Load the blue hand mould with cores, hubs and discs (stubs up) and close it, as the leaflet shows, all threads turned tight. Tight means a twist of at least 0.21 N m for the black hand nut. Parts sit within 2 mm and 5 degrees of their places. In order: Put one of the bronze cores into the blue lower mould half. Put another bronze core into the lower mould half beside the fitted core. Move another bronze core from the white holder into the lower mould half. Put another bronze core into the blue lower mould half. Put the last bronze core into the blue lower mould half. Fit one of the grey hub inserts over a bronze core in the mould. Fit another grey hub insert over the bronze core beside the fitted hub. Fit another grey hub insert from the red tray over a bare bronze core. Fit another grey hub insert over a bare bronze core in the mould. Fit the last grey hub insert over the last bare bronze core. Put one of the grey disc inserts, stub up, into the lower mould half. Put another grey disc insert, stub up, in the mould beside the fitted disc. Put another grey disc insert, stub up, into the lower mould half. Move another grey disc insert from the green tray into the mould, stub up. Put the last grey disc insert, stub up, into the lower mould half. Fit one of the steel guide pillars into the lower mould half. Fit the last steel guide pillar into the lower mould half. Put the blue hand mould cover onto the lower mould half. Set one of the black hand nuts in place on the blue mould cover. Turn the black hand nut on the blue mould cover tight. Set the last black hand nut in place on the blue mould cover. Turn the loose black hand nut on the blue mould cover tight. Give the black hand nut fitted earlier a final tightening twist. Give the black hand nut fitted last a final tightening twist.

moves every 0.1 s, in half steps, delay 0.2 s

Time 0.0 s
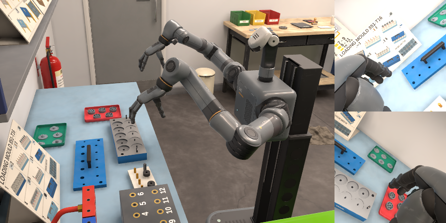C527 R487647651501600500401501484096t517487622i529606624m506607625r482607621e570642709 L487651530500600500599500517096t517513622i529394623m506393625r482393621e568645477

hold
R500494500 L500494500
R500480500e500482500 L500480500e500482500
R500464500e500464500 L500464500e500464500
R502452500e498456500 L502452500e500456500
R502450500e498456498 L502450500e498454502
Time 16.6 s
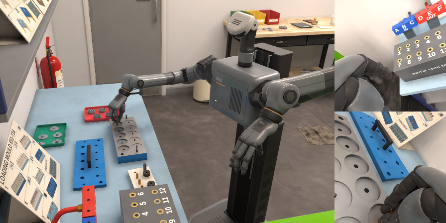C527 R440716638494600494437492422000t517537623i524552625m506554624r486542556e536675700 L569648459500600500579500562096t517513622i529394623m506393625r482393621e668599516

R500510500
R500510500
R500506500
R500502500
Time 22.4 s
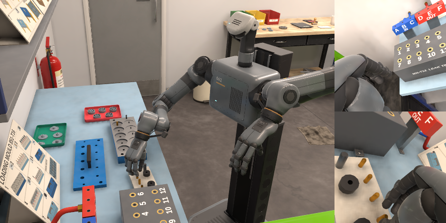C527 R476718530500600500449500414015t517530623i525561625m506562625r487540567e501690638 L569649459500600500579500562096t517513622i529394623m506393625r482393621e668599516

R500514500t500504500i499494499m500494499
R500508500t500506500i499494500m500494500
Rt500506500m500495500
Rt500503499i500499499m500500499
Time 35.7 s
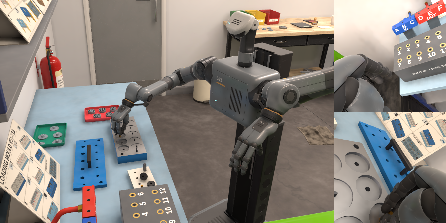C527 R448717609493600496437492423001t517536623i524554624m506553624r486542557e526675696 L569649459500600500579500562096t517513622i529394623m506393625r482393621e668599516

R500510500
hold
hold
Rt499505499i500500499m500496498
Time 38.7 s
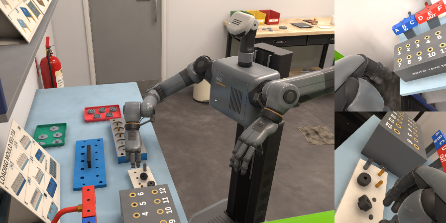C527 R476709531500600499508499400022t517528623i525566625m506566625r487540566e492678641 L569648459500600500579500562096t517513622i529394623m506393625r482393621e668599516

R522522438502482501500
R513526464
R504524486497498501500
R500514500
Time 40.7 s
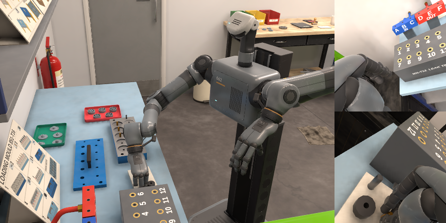C527 R483721512500600500527500404002t517535624i524553626m506554626r487540566e494679621 L569648459500600500579500562096t517513622i529394623m506393625r482393621e668599516

R500484500i500496498m500496497
R502474501i500495499r500500497
R501468503m500495498r500500497
R494456513499500497500
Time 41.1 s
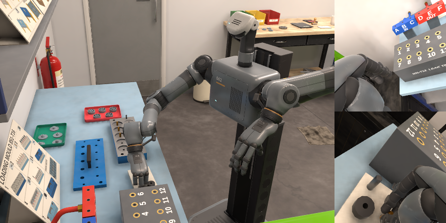C527 R483720512500600500526500404000t517537623i524553624m506554624r487540564e494678621 L569649459500600500579500562096t517513622i529394623m506393625r482393621e668599516

R488448528499502497500r500500497
R480452557498504499500
R472462581497506501500
R468466591498506499500r500501498
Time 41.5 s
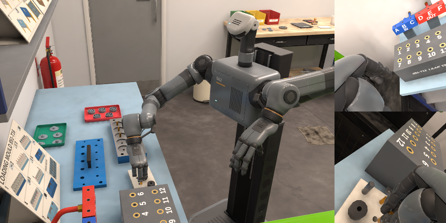C527 R482711515501600499526499403000t517537623i524552625m506554624r487540561e492676624 L569649459500600500579500562096t517513622i529394623m506393625r482393621e668599516

R467468592498506499500
R465476592500506500500
R464484593500506500500r500501499
R463490595498506499500
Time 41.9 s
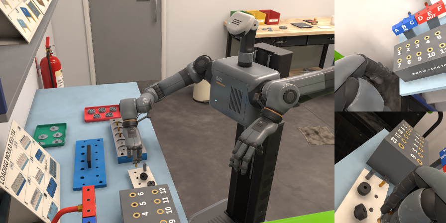C527 R475703533500600497521497402000t517537623i524552625m506554624r487541558e490675641 L569648459500600500579500562096t517513622i529394623m506393625r482393621e668599516

R465494596498506499500
R465500596498506499500
R466508594498506499500
R464514593498506499500
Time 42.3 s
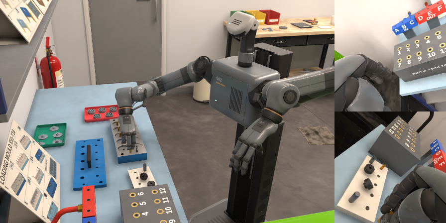C527 R467700554500600495516495401000t517537623i524552625m506554624r487542557e493673660 L569649459500600500579500562096t517513622i529394623m506393625r482393621e668599516

R464516593500506500500
R464520593500508500500
R466524590498508499500
R471530579
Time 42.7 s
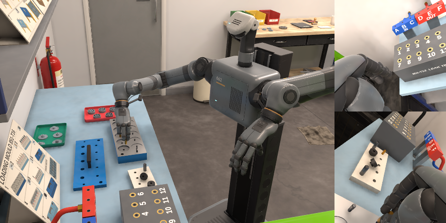C527 R459702575499600494512494401000t517537623i524552625m506554624r487542557e500671676 L569649459500600500579500562096t517513622i529394623m506393625r482393621e668599516

R477534564500504500500
R486534538
R494528513
R499516502
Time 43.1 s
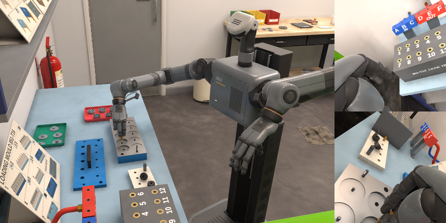C527 R453709593499600492507492401000t517537623i524552625m506554624r487542557e508670685 L569648459500600500579500562096t517513622i529394623m506393625r482393621e668599516

hold
hold
hold
hold
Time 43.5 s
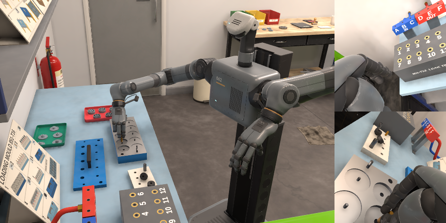C527 R452713595499600493507493400000t517537623i524552625m506554624r487542557e509671686 L569649459500600500579500562096t517513622i529394623m506393625r482393621e668599516

R500500500499500502500
R503504499
R503508499499500502500
R502510501
R499510502
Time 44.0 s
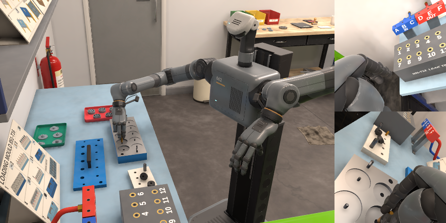C527 R452713594498600492507492401000t517537623i524552625m506554624r487542557e509671686 L569649459500600500579500562096t517513622i529394623m506393625r482393621e668599516

R500510500
R500510500
R500510500
R500510500
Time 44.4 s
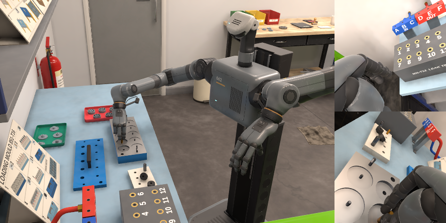C527 R452716594498600492507492401000t517537623i524552625m506554624r487542557e509672686 L569649459500600500579500562096t517513622i529394623m506393625r482393621e668599516

R500510500
R500510500
R500510500
hold
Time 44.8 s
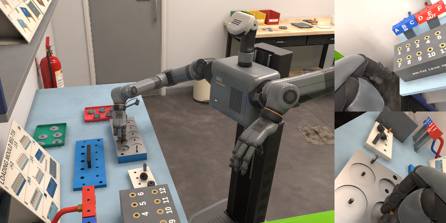C527 R452718594498600492507492401000t517537623i524552625m506554624r487542557e510672686 L569649459500600500579500562096t517513622i529394623m506393625r482393621e668599516

R500502500
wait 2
Rt501506499i500497499m500496499r500501499
R500498500t500502500i500499500m500499500r500501500
R500496500t500499500i500501500m500501500r500499500
R500496500i500501500r500499501
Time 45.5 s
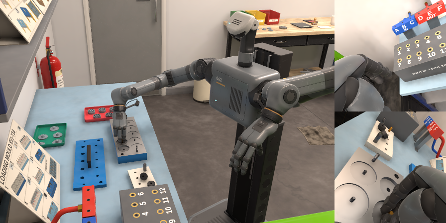C527 R452719594498600492507492401000t517537623i524552625m506554624r487542557e510673685 L569649459500600500579500562096t517513622i529394623m506393625r482393621e668599516

R500490500t500498499i500502499m500502499
R500482500t500498500i500503500m500502500
R500476500t500494500i501509500m500508500r500500501
R503470497t500491500i501513500m500510500r500499505
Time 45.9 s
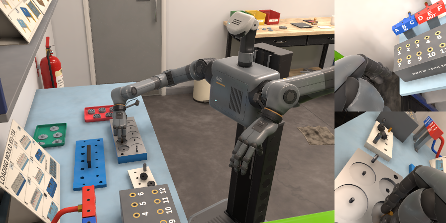C527 R452718594498600492507492401003t517535623i524553625m506556625r487542557e510673686 L569649459500600500579500562096t517513622i529394623m506393625r482393621e668599516

R508462482t500494500i501510500m500508500r500499505
R515460461t500498500r500499506
R525476432503498499500r500499505
R532492409t500500501
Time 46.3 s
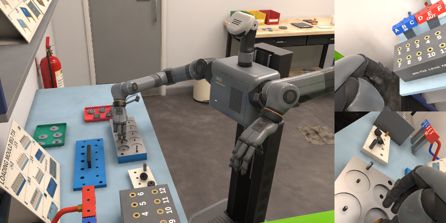C527 R453711593498600492507492401021t517527623i525565624m506565624r487541561e509671686 L569648459500600500579500562096t517513622i529394623m506393625r482393621e668599516

R537500398503498499500r500500502
R537500398
R537500398502498501500
R537500398502496501500
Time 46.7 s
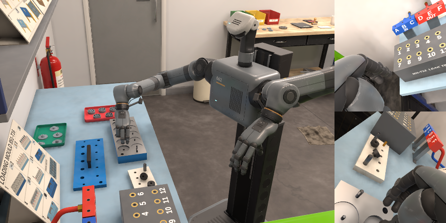C527 R459708575499600494508494400023t517527624i525566624m506566625r487540566e502673676 L569649459500600500579500562096t517513622i529394623m506393625r482393621e668599516

R537500398
R536500400500498500500
R538500401501498498500
R536500400503498499500
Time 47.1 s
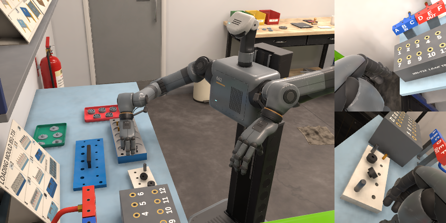C527 R468708552499600496510496401023t517527624i525566624m506566625r487540566e495677659 L569648459500600500579500562096t517513622i529394623m506393625r482393621e668599516

R537502398502498501500
R537502398502498501500
R536506400
R536510402500498500500
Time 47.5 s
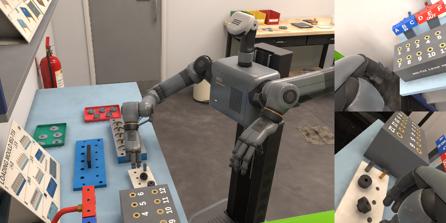C527 R476708530500600498512498401023t517527624i525566624m506566625r487540566e492678639 L569648459500600500579500562096t517513622i529394623m506393625r482393621e668599516

R532516409500498500500
R526522424500498500500
R515526454
R504526485
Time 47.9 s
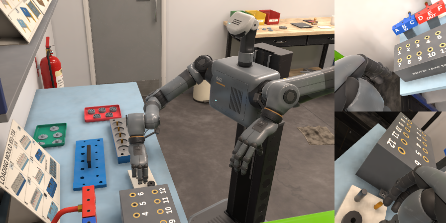C527 R484711508500600500514500401023t517527624i525566624m506566625r487540566e493677618 L569649459500600500579500562096t517513622i529394623m506393625r482393621e668599516

R500518500
hold
hold
hold
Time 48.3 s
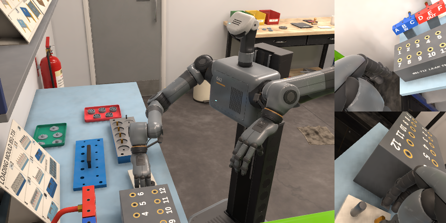C527 R486716502500600500514500401023t517527624i525566624m506566625r487540566e496677613 L569649459500600500579500562096t517513622i529394623m506393625r482393621e668599516

R500506500t500504500i500498500m500497500
R500512500t500506500i500496500m500495500
R500516500t500506500i500496500m500495500
R500518500t500506500i500495500m500495500
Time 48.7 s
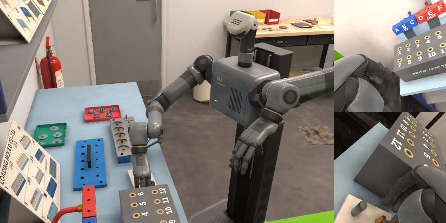C527 R486716502500600500514500401022t517528624i525566624m506566625r487540566e496678613 L569649459500600500579500562096t517513622i529394623m506393625r482393621e668599516

R500518500t500505500i500495500m500495500
R497514501t500505500i500495500m500495500
R497508501t500506500i500495500m500495500
Rt500501500i500495500m500497500
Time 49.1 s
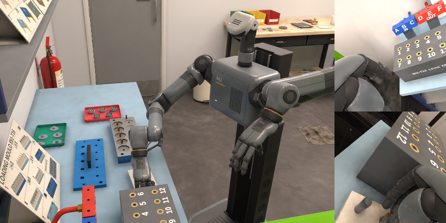C527 R486720502500600500514500401009t517535624i525560625m506559625r487540566e497679613 L569649459500600500579500562096t517513622i529394623m506393625r482393621e668599516

Ri500495500m500500499
Rt500504499i500499500m500498499
R500492500t501509497i500499499m500497498r500500499
R500484500t501512497i500499499m500495499r500500497
